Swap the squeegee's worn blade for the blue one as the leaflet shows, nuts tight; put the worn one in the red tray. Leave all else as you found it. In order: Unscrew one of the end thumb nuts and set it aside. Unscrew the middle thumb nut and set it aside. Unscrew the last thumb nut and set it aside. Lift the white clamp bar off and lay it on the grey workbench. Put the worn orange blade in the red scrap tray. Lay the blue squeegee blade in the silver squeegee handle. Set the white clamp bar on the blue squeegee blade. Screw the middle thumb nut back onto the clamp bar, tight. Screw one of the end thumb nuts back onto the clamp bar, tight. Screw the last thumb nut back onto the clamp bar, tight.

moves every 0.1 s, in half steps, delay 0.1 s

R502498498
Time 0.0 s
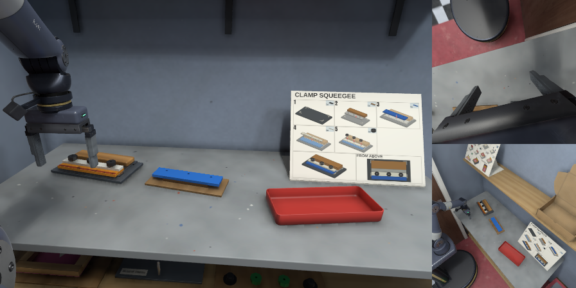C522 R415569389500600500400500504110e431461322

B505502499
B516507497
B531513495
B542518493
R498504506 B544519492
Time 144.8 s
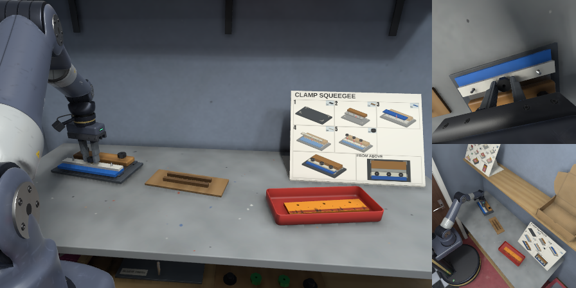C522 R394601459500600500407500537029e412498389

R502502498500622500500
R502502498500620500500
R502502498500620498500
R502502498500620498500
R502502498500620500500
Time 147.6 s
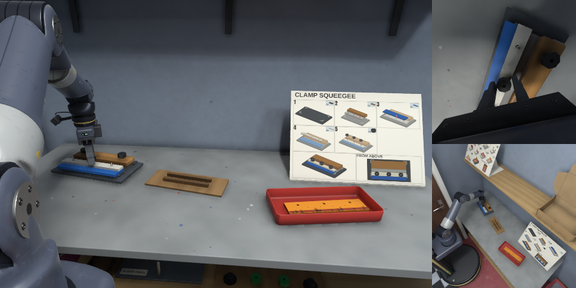C522 R394601460500600500453500588036e412499389

R500498498500380500500
R502498498500380500500
R502498498500380500500
R502498498500380500500
R502498498500380500500
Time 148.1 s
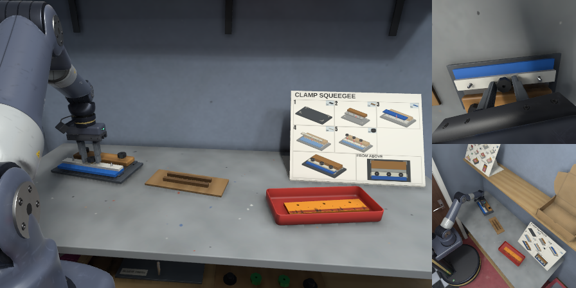C522 R394601459500600500400500497036e412499389

R502498498500380500500
R500498498500380500500
R500498498500380500500
R502498498500380500500
R502498498500380500500
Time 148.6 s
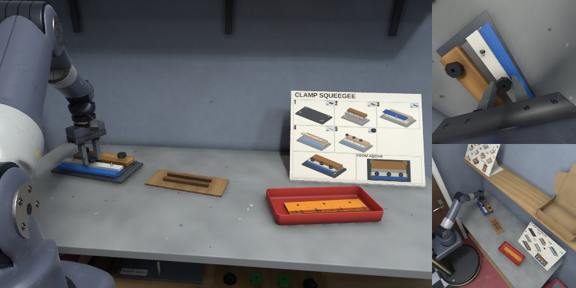C522 R394601460500600500459500409036e412499389

R502498498500380500500
R500498496500382500500
R502498496500380500500
R502498498500378500500
R502498498500382500500
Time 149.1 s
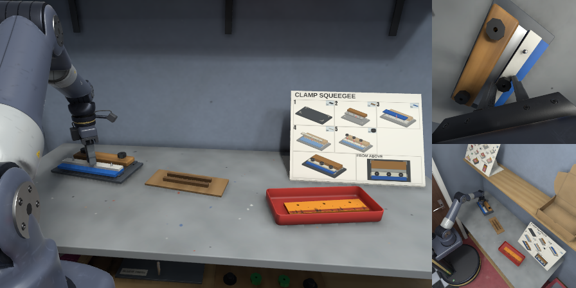C522 R394601459500600500564500423036e412499389

R500498498500406500500
R500498498500440500489
R502498498500472500500
hold
hold
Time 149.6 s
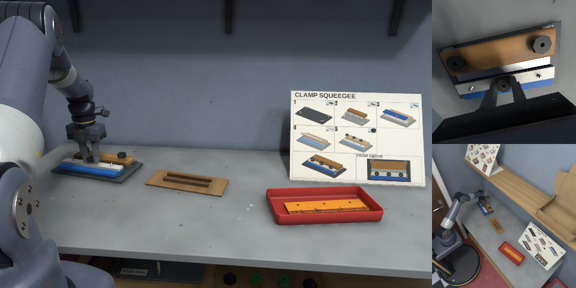C522 R394601459500600500599500484029e412499389

R502498498500504500500
R502498498500540500495
R502498498502588500500
R502498498502614500500
R502498498500618500500
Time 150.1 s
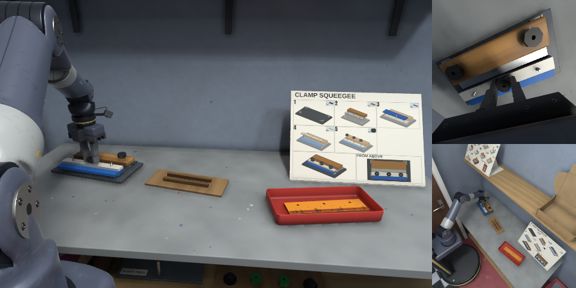C522 R394601459500600500589500454029e412499389

R502498498500620500500
R502498498500620500500
R502498498500620500500
R502498498500618500500
R502498498500620500500
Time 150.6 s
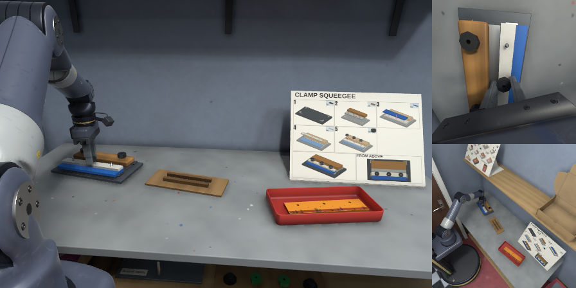C522 R394601459500600500499500400029e412499389

R502498498500620498500
R502498498500620498500
R502498498502620500500
R502498498502622500500
R502498498502620500500
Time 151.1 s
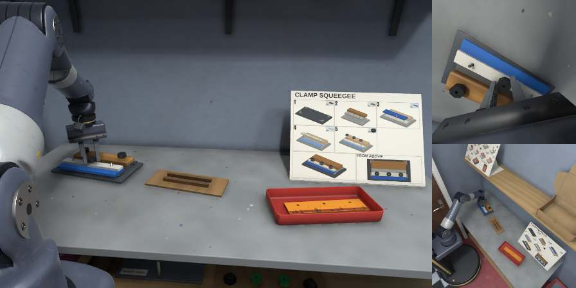C522 R394601460500600500410500457029e412499389

R502498498500620498500
R502498498500618498500
R502498498500620500500
R502498498502620500500
R502498498502620498500
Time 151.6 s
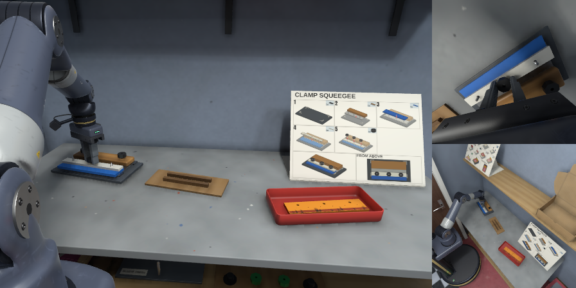C522 R394601460500600500422500563029e412499389

R502498498500620500500
R502498498500618500500
R502498498500618500500
R502498498502618500500
R502498498502618500500
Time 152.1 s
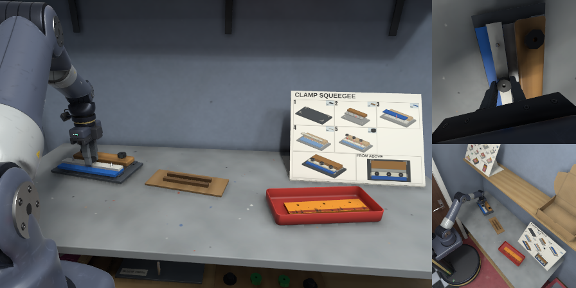C522 R394601459500600500522500597029e412499389

R502498498500594500500
R502498498500558500500
R502498498500528500500
hold
hold
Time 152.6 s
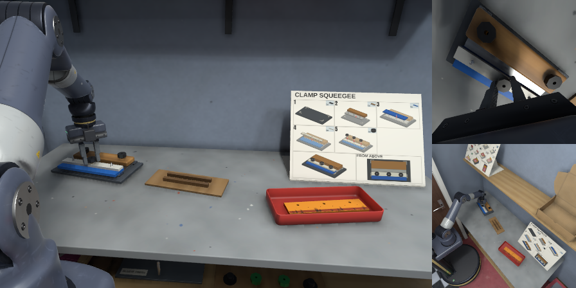C522 R394601459500600500580500560029e412499389

R502498498500500500510
R502498498500500500507
hold
hold
R500498498500498500500
R500498498500460500500
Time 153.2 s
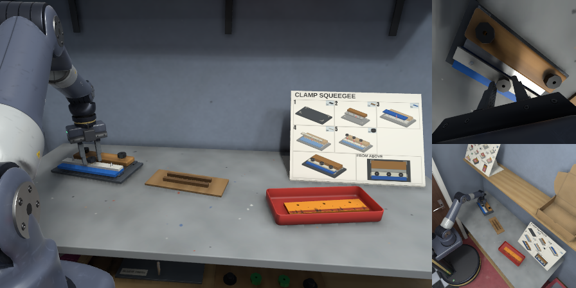C522 R394601460500600500581500559036e412499389

R500498498500412500500
R502498498500386500500
R502498498500380500500
R502498498500380500500
R500498498500378500500
